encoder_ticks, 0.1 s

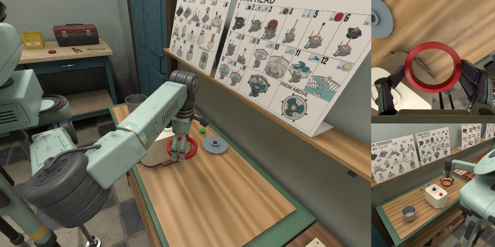R joints 84 105 -73 117 -69 97 76, 600 -156 154, 0 0 -100, -64 -77 0, 110. Torso joints 619. Base. Camera 365 -591 615, 40 71 -58, 88 -47 3
3008,3246,1212,3378,1266,3153,2914,110,619,0,0,2048

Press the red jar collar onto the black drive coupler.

2930,3287,1233,3387,1318,3141,3012,102,619,0,0,2048
